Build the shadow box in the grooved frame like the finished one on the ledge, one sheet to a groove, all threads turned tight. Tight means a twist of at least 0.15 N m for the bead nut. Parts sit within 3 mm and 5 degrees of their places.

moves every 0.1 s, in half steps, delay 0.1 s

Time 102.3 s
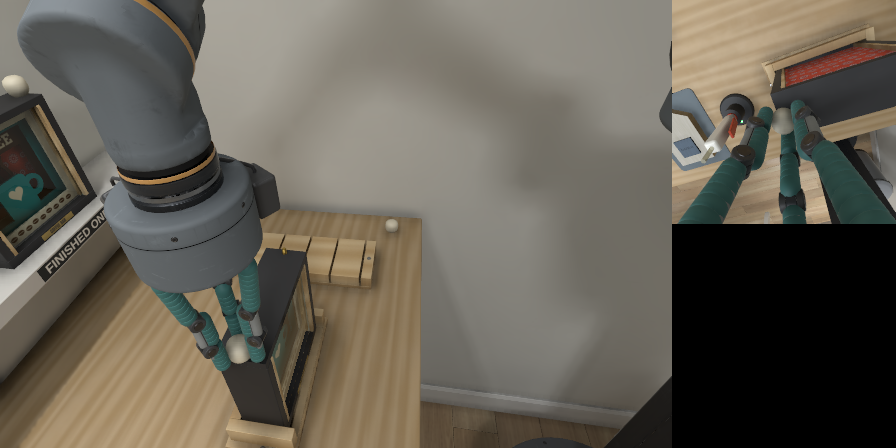C539 R470588308500600500481500598024e516476311

hold
hold
R500500500498502499510
hold
R500498500500500500500
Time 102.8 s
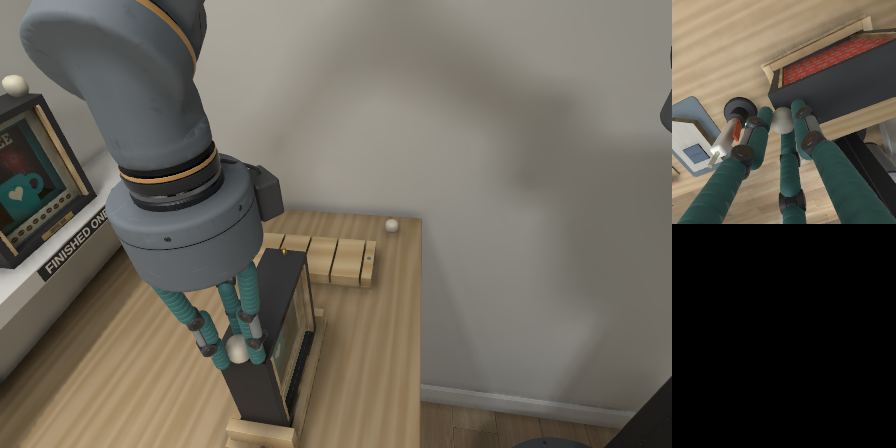C539 R471588308500600500485500599031e516476311

R500498500
hold
hold
hold
hold
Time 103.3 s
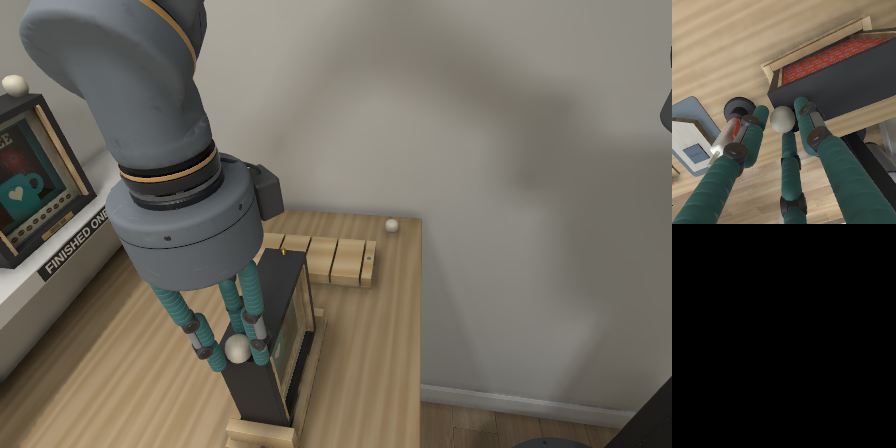C539 R471587308500600500485500599034e516475311

hold
hold
hold
hold
R501484498
R502468504500498500500
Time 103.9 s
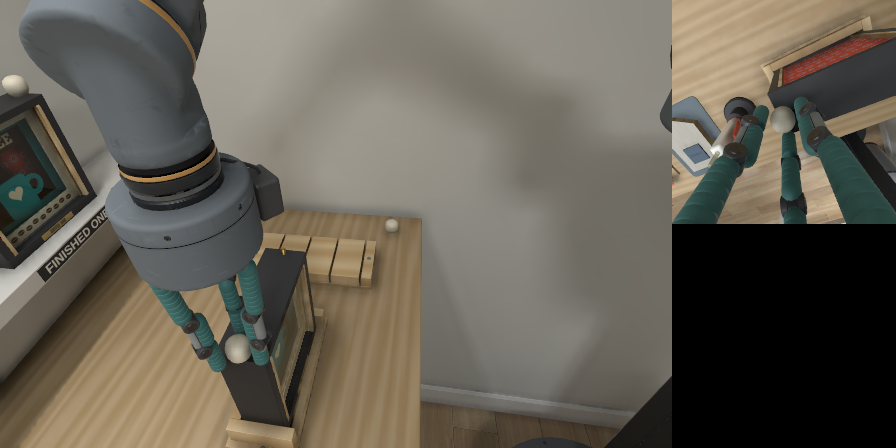C539 R471586308500600500485500599034e516475311

R512460526500488500500
R527462553500478500503
R540474577498472499500
R548492591499466497504
R549500594499454497500
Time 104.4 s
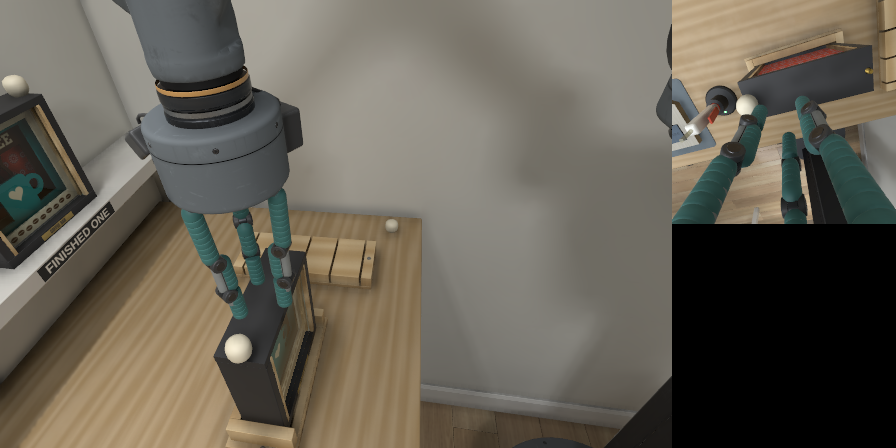C539 R479578324500600500464500593038e525467322

R547502593498442499500
R549500594498436499500
R550500595499436497500
R548500596499436497503
R549500594499436497500
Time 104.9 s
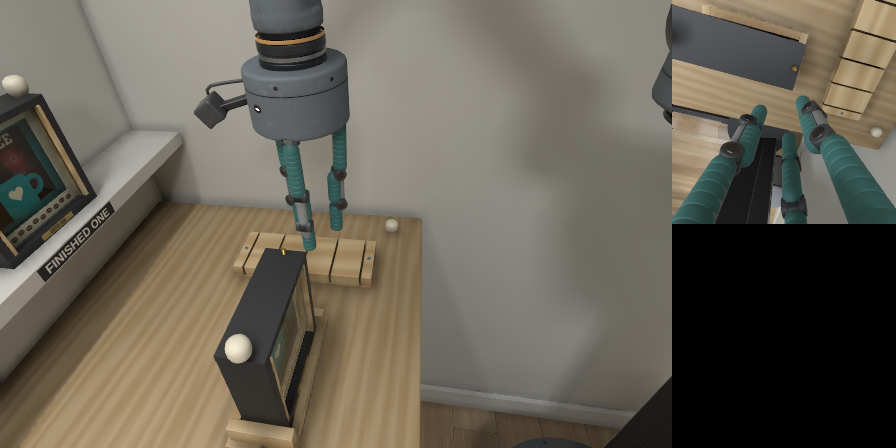C539 R492579350502600499418502558041e533465340

R549500594500436500500
R549500597500436500500
R550500595501436498500
R549500594501436498503
R546500595501436498500
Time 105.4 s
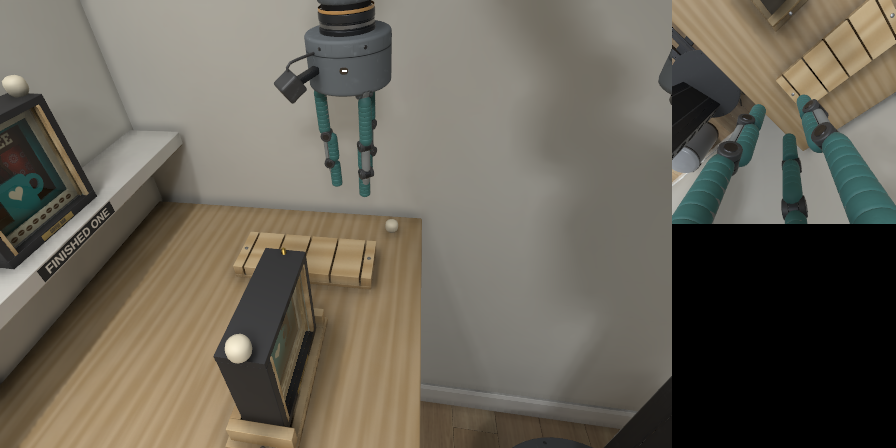C539 R505579377503600501400503500044e542465356

R546500595501436498500
R549500594501436498500
R548504591501436498503
R541524583503434499500
R532546568503436499500
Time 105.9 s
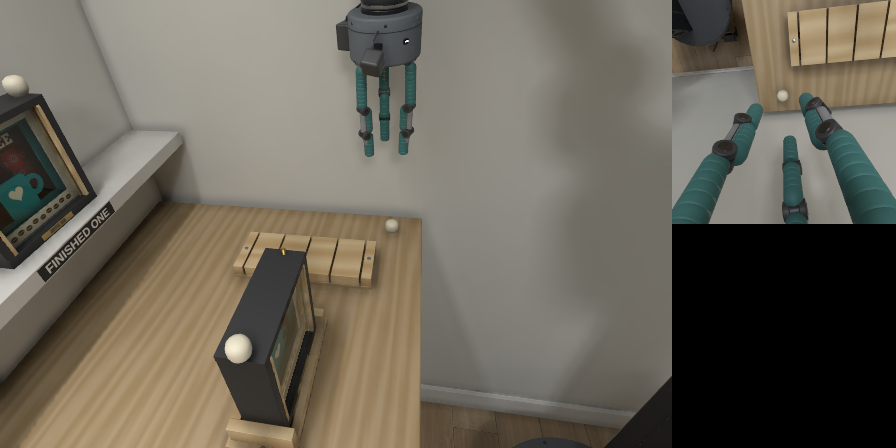C539 R518581402503600503418505442047e551469371

R518574541503440499500
R504596516503446499500
R499606506503454499500
R499606506502464501503e476572532
R500602507502472501500e481574528
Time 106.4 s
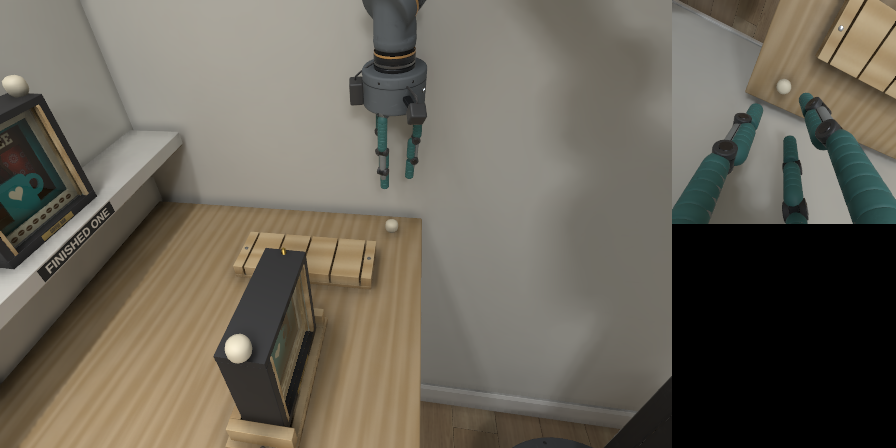C539 R520606409502600506454506411048e545485382

R501594505502480501500
R498570503502490501500
R497542501
R498518499
R500504500
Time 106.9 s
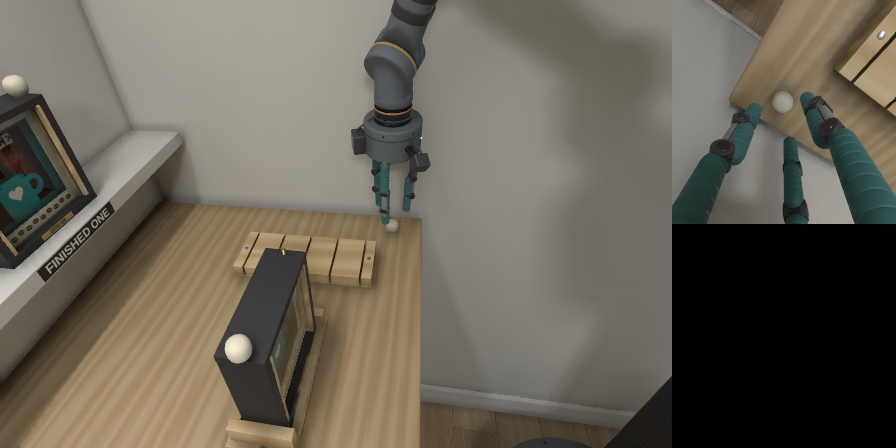C539 R520623410502600506463507407050e541498386

R500500500
hold
R500502500500500500497
R503512499
R504524498500500500493
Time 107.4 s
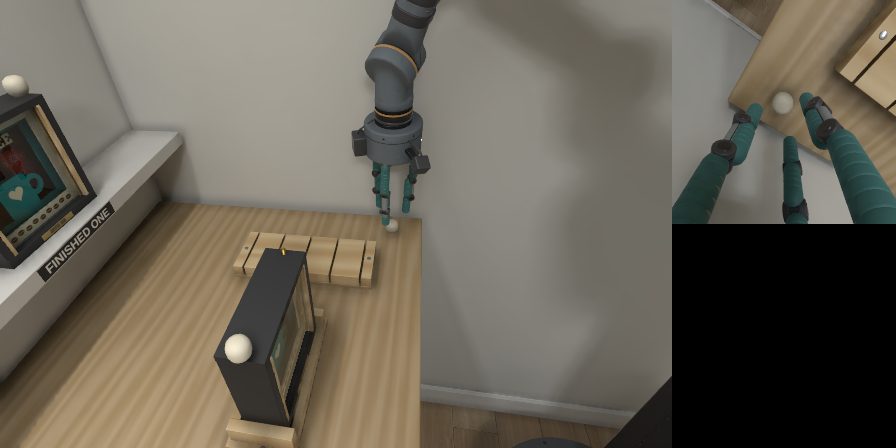C539 R521624410501600507463507408047e541498386

R504532498
R503534499502500501494
R502532501
R502524501499500502477
R501514503
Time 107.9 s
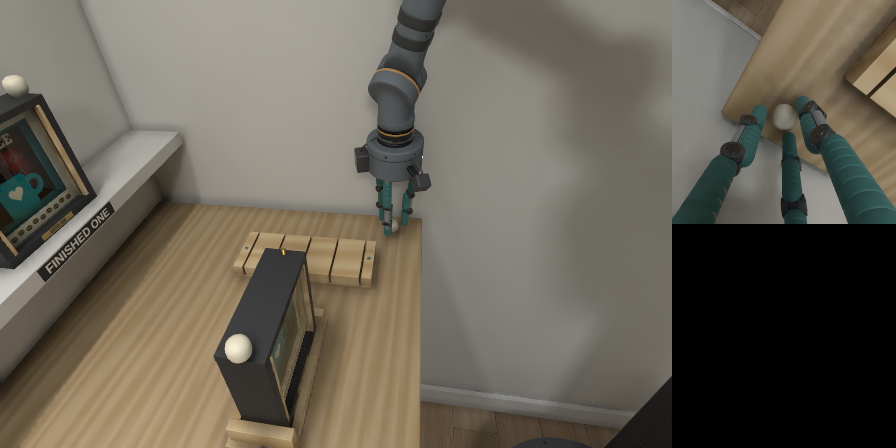C539 R521632409501600507462507408034e540505387

R502508501
hold
hold
R498486499500498500500
R499466497500496500500
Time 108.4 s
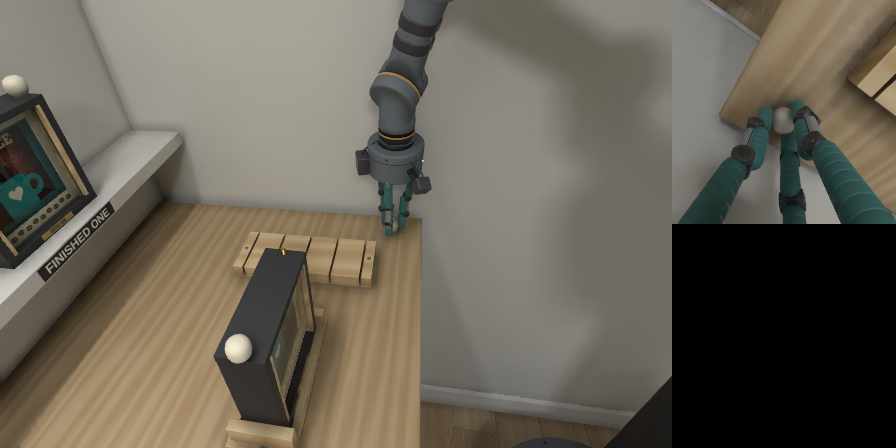C539 R521632410500600507463506407024e540505387

R499436495500482500500
R500412493500466500500
R500398493499450497500
R500394493499438497500
R496394488498426499500
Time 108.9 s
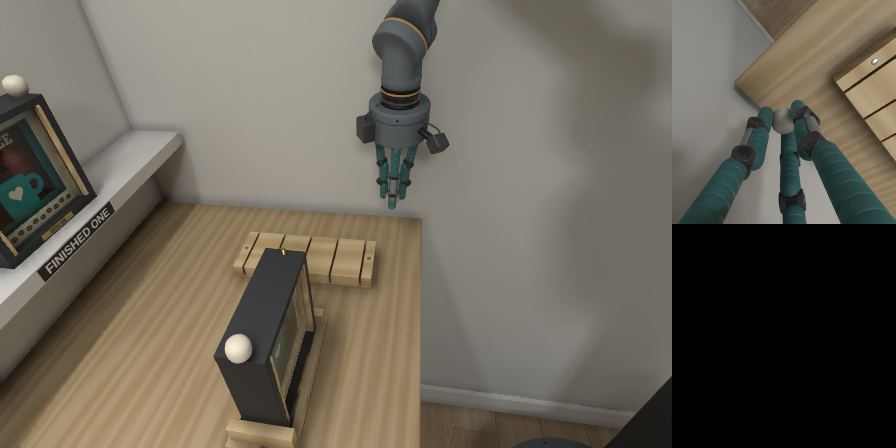C539 R521608408498600507499507400024e547485382

R491396480498418499500
R482398471498414499500
R474406459498414499500
R461420444498414499500
R451434434498414499500
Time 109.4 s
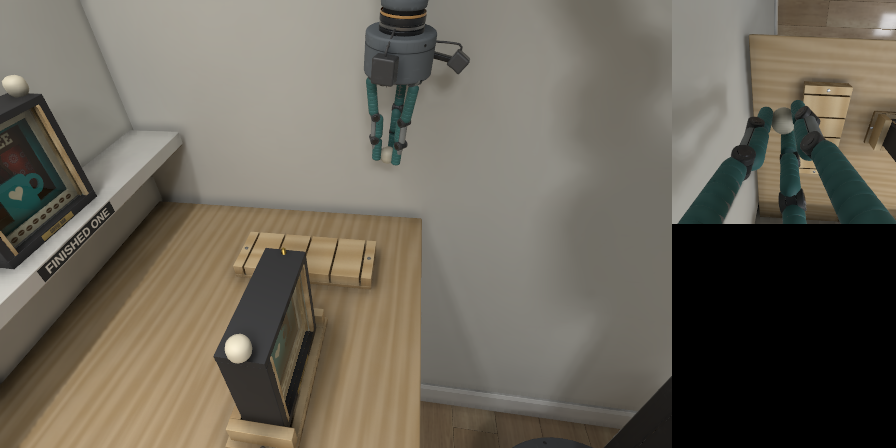C539 R515582398494600504571507430024e555468370

R441452423498414499500
R436468415500414500500
R435484414500416500500
R435494414497416501500
R435500414497416501500
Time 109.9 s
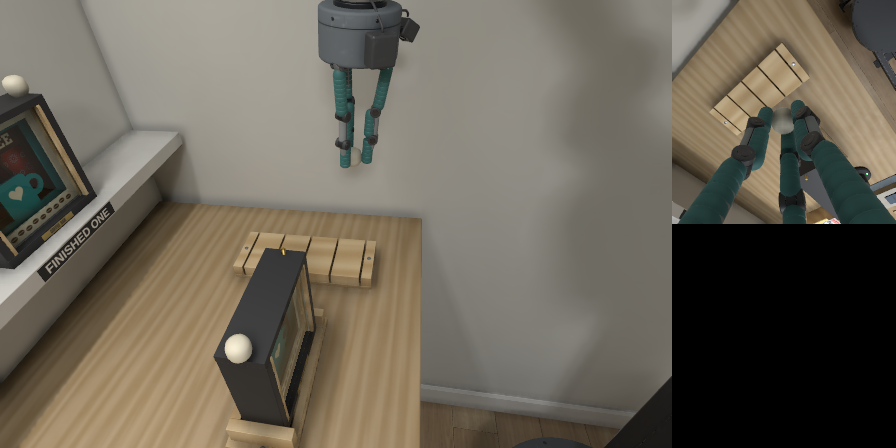C539 R499574376494600498600506503024e548466358

R435502414499418502500
R436502415499434502500
R438504416500452500500
R448506431502468501500
R458508445499480502500
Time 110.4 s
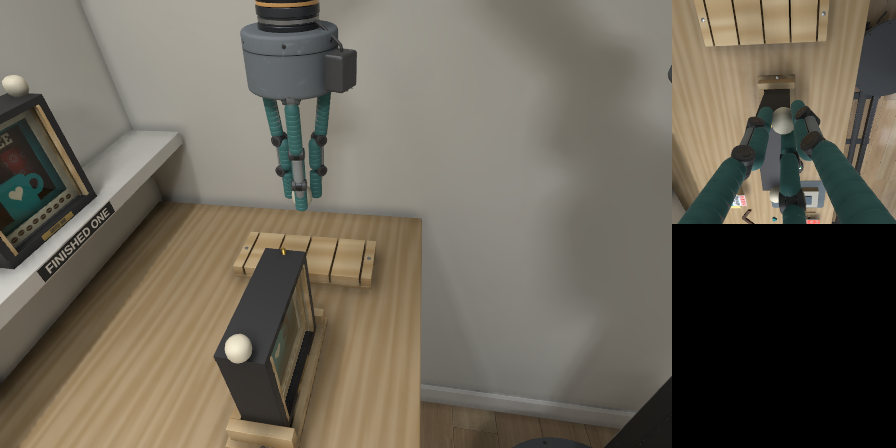C539 R482575353496600496583505556024e535471347

R470508461499490502500
R481512477e487516490
R490508489499500502500
hold
hold
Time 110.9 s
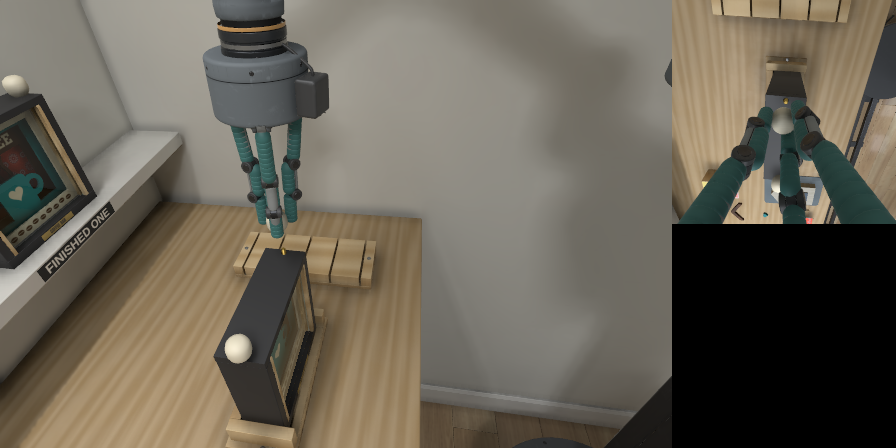C539 R477577347496600495580507560024e531474344

hold
R501512498
R501524498
R500530500
R502530501
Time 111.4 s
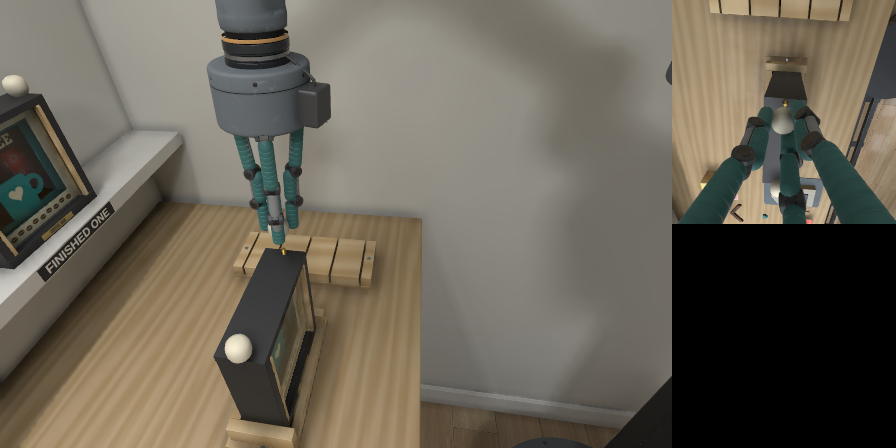C539 R477581347496600495580507560024e530476344

R502526501
R502520501
R500512500
R500510500
R500510500
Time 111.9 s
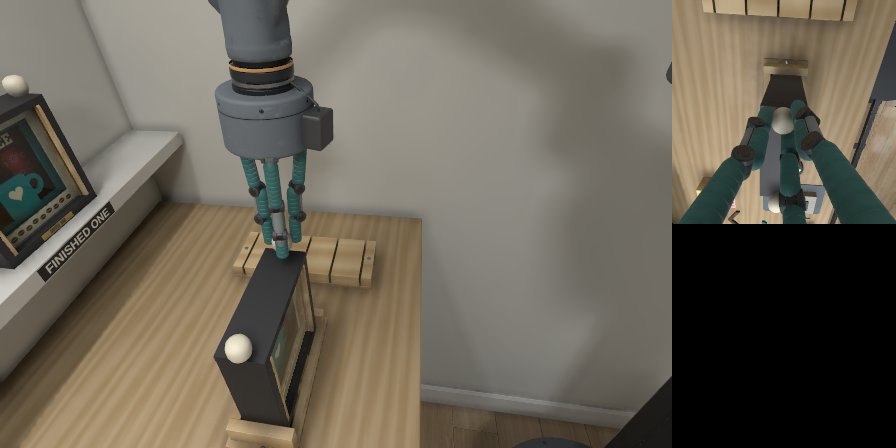C539 R477586347496600495580507560024e529478344

R500508500
R500504500
hold
hold
R500504500501522498500
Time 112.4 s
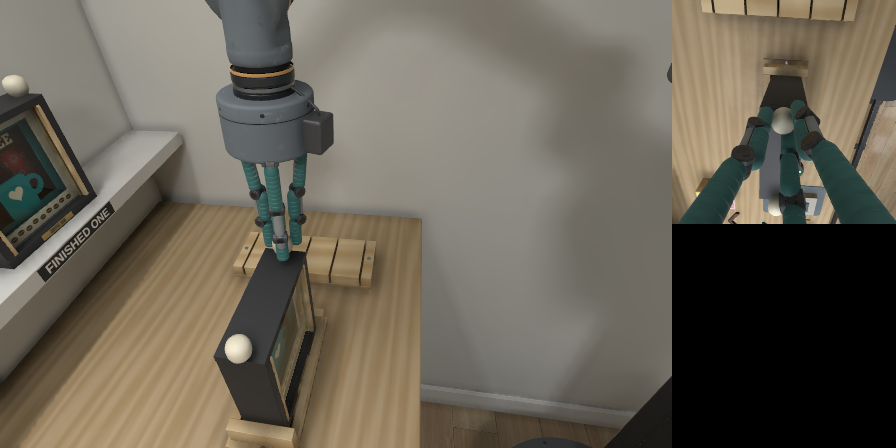C539 R477587347496600495580507560024e528479344

R500504500502550497500
R500504500502578497500
R500504500503598495500
R500504500501606494500
R500504500500608496500
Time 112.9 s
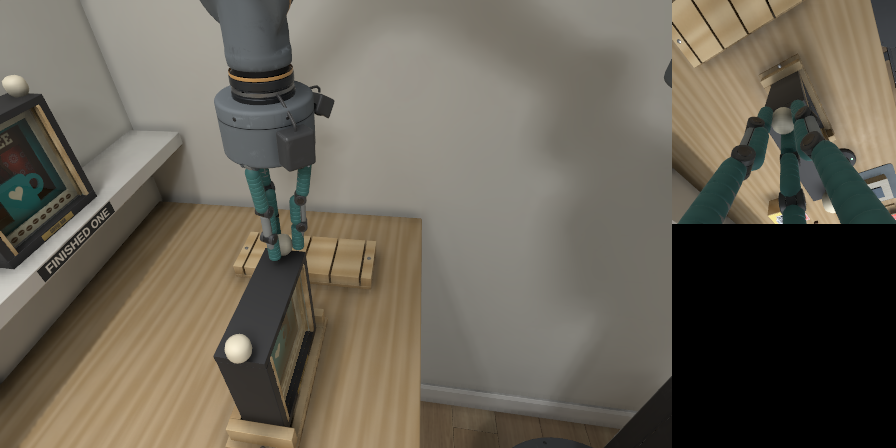C539 R477587346496600499599504489024e527477342

R500504500499608495500
R500504500499608495500
R499504502499610495500e493510500
R499504502498608496500
R502504501497610498500
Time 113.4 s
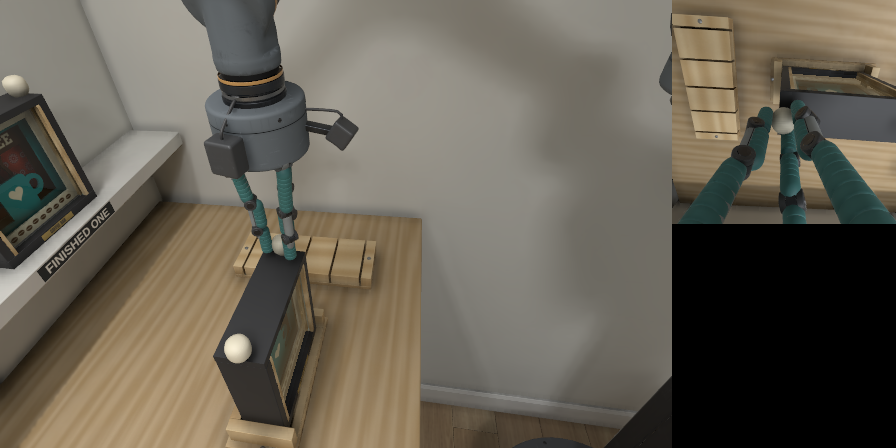C539 R477587346500600501543501410024e525478340

R502504501498610499500
R500504500498610499500
R501504503498608499500
R501504503500608500500
R502504501500610500500
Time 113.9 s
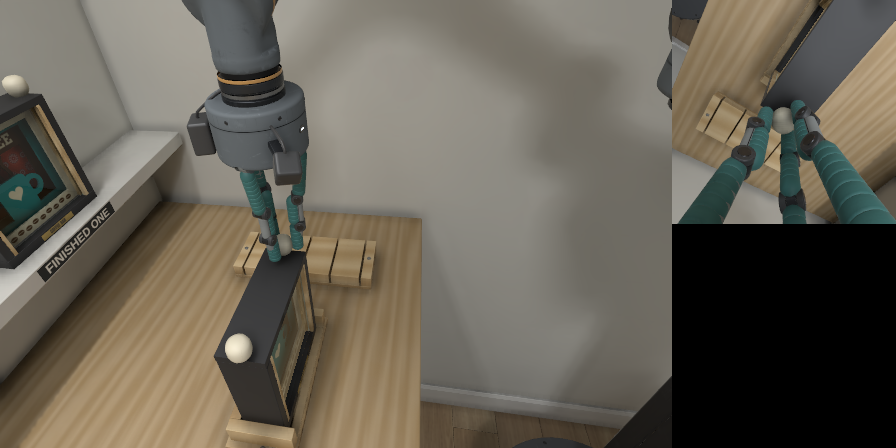C539 R477587346499600500444500417024e524477340

R502504501501610498500
R502504501499608497500
R502504501500608500500
R502504501500610500500e500500500
R502504501498610499500
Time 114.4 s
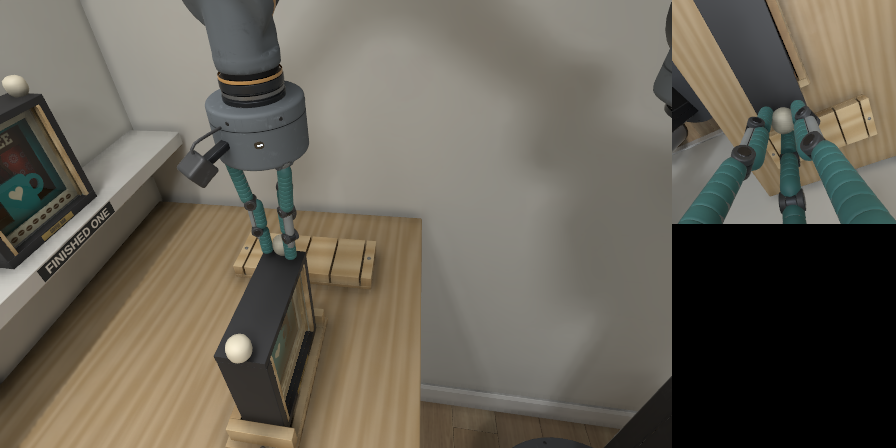C539 R477587347499600500400499506024e523476339

R502504501499608497500
R502504501501608498500
R503504499501608498500
R503504499501610498500
R503504499501610498500
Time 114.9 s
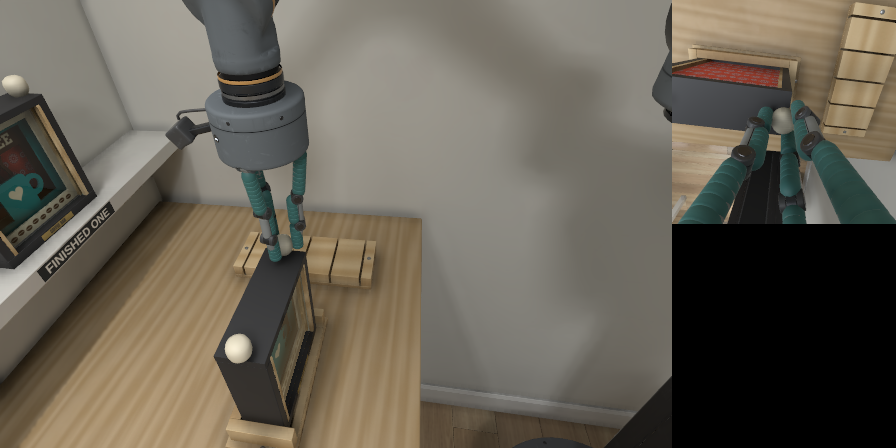C539 R477587347499600500453499588024e522475338

R503504499501610498500
R501504498499602497500
R501504498499562497500
R501504498500522500500
hold
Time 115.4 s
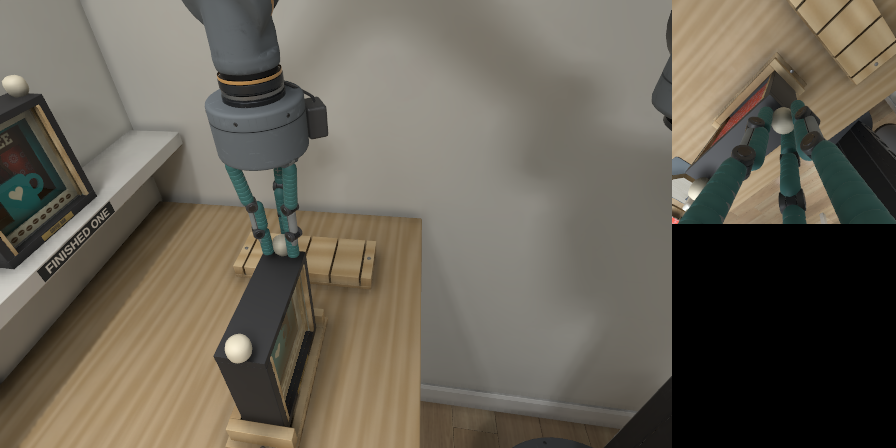C539 R477587347500600500520500598024e521475337

hold
R500502500500494500510
R501502498500488500500
R501502498500470500500
R500500500500450500500e505504508
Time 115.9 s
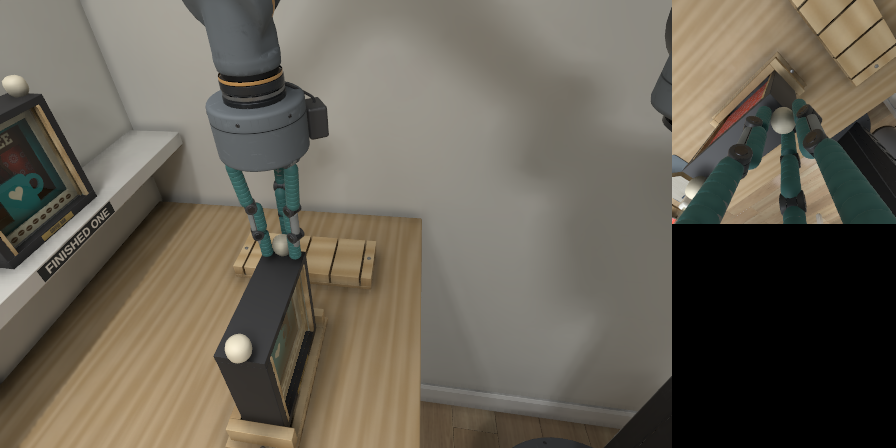C539 R477587346500600500509500600034e521475337

R499498502500426500500
R499498502500406500500
R500500500500398500500
R500502500500396500500
R500500500498394499500
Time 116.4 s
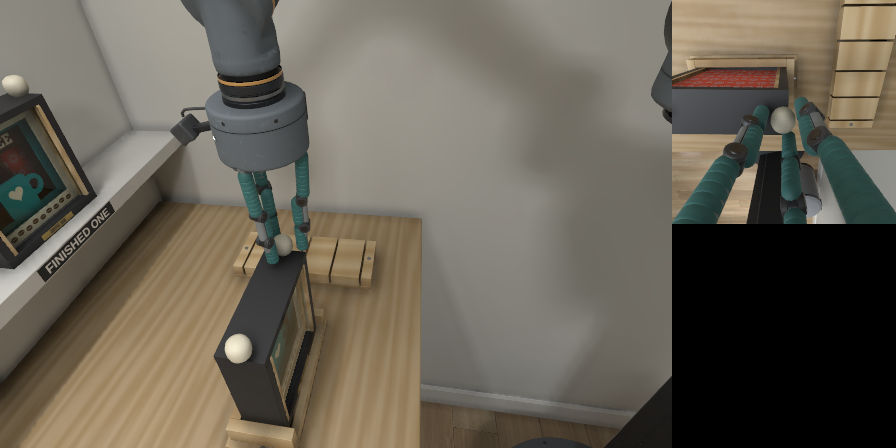C539 R477587346500600501430499571034e522476338

R500500500498394499500
R500500500499396502500
R500500500499396502500
R500500500500396500500
R500500500500396500500
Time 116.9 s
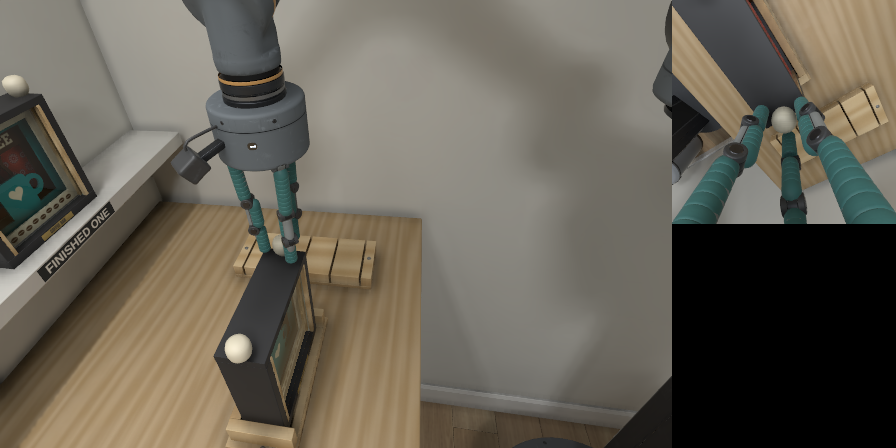C539 R477587347500600500402500478034e523476339

R500500500498396499500
R500500500498394499500e507508509
R500500500499396502500
R502500501499396502500
R500500500500396500500
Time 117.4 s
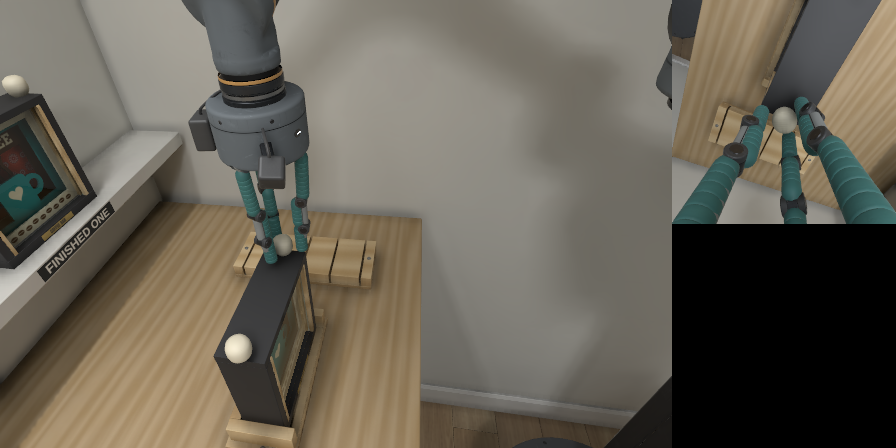C539 R478587347500600500465500406034e524477340

R498500499500396500500
R500500500500396500500
R500500500500394500500
R500500500498394499500
R500502500498396499500
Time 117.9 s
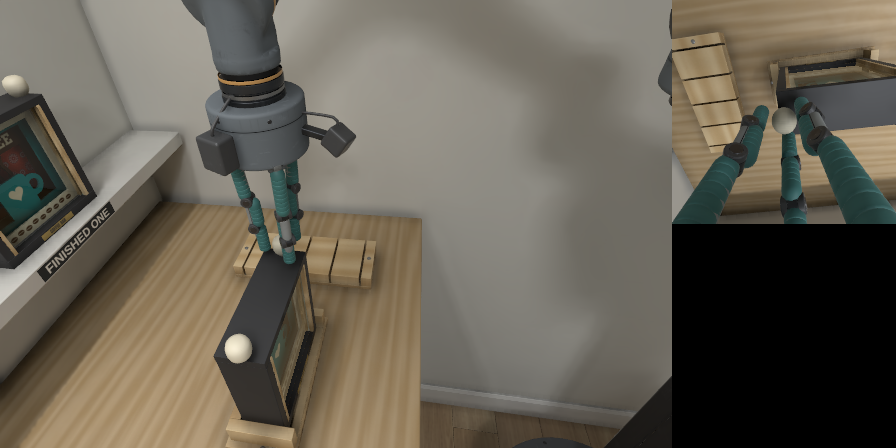C539 R477587346500600500560500420034e525478341

R500502500500396500500
R500500500500400500481
R500498500500420500500
R500500500500446500500
hold
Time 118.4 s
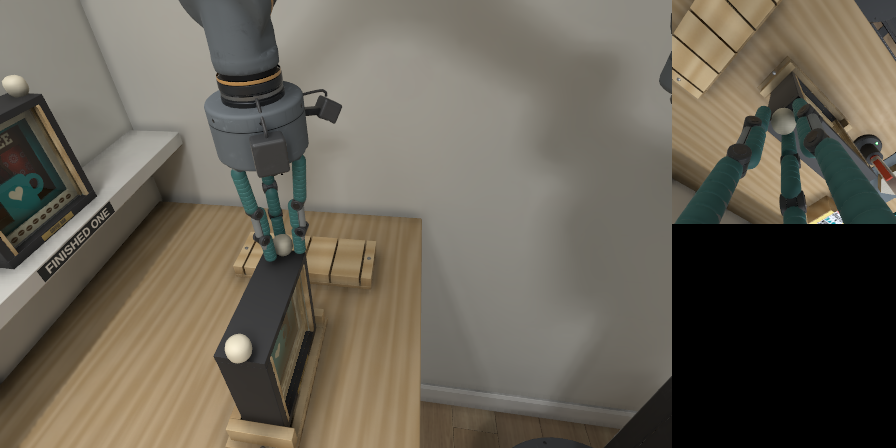C539 R477587347501600500599499488025e525479341

R500500500500506500500
R500500500500534500500
R500500500500556500500e505502503
R500500500500580500500
R500500500500600500500
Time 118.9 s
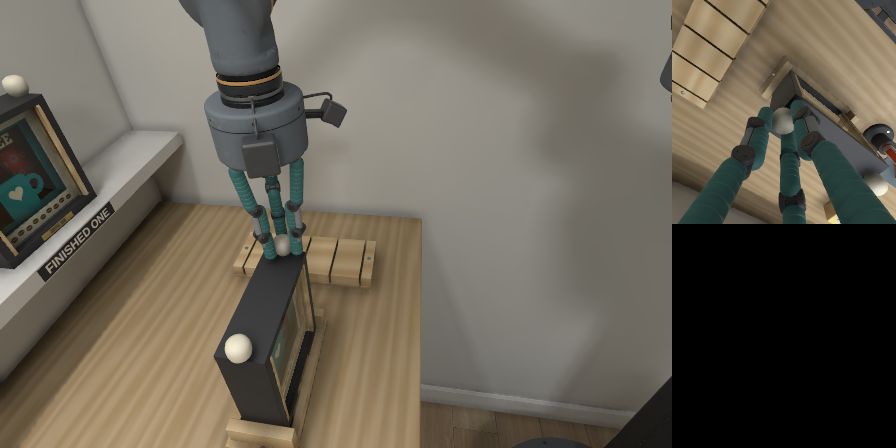C539 R477587346500600500587500452024e525479341

R500500500500608500500
R500500500500608500500
R500500500501608498500
R500500500501608498500
R500500500501608498500
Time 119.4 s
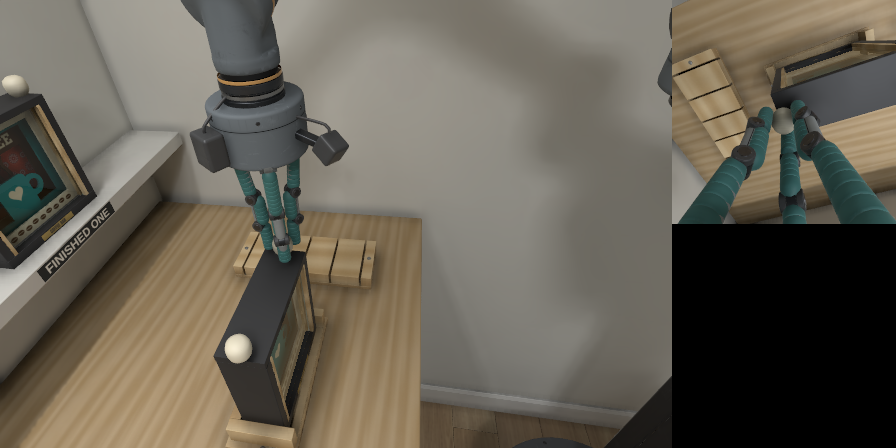C539 R477587346500600500503500400024e524478340

R502500501500608500500
R502500501500608500500
R502500501501608498500e500502500
R500500500501608498500
R502500501501608498500
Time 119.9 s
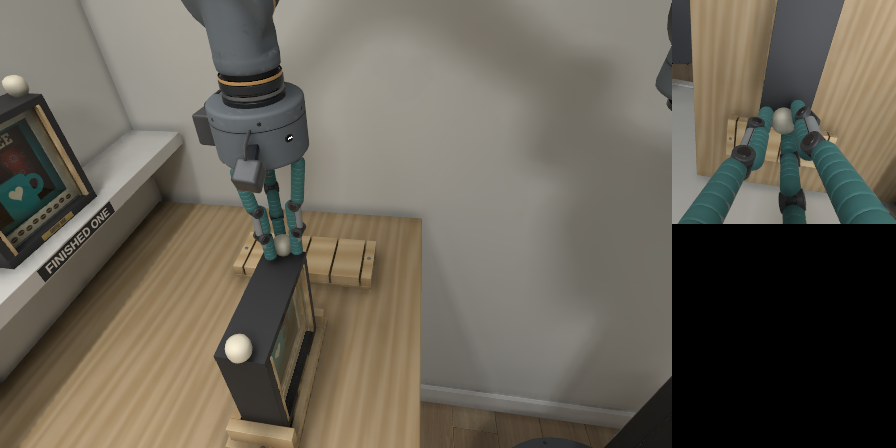C539 R477587346500600500416499446024e524477340

R502500501501608498500
R502500501501610498500
R502500501501608498500
R502500501501608498500
R502500501501608498500
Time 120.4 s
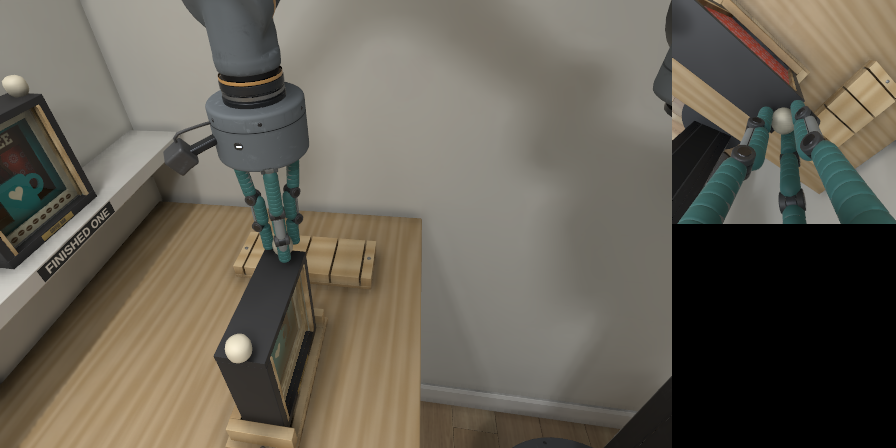C539 R477587347499600500411499545024e523476339

R502500501501608498500
R503500499499606497500
R503500499499606497500
R503500499501608498500e498504499
R500500500501600498500
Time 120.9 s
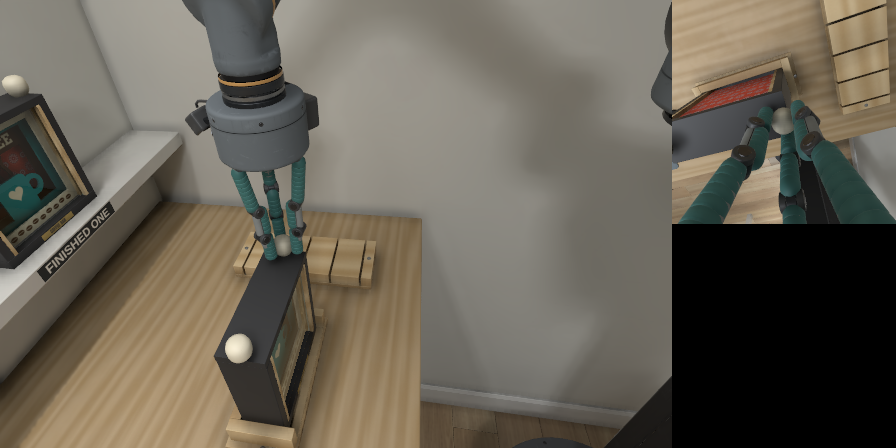C539 R477587347500600500492500600024e522475338

R500500500500564500500
hold
hold
R500500500500500500500
R500500500500500500510
R500500500500494500500
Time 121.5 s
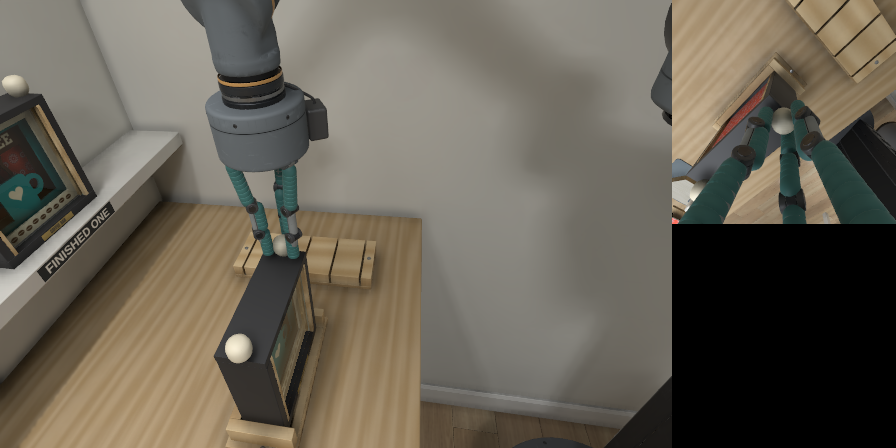C539 R477587347500600500520500598024e522475338

R501500498500488500500
R500500500500470500500
R500500500500450500500
R500500500500426500500
R500500500500406500500
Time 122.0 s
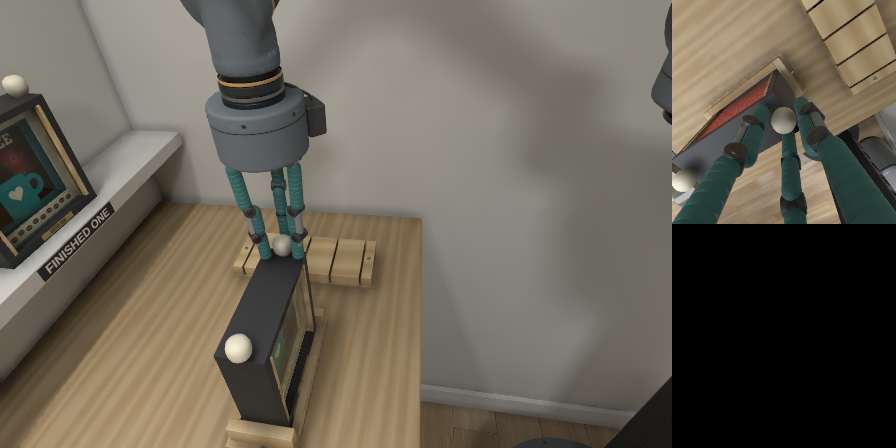C539 R477587346500600500490500600034e522476338

R500500500500396500500
R500500500500394500500
R499500502498396499500
R499500502497396501500
R500500500499396502500
